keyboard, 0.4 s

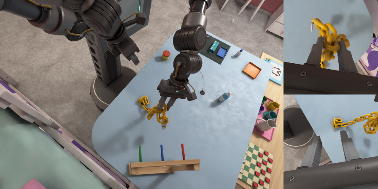R 6 433 373, 38 91 16, 61 -12 -78, 36. L 146 573 239, -23 88 -41, -96 -27 -6, 28. Base. Camera 793, 8 89 46, 100 -9 0

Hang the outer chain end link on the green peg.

R> a2 e1 L> d22 w12 q3 x28 B 0 0 -2.7
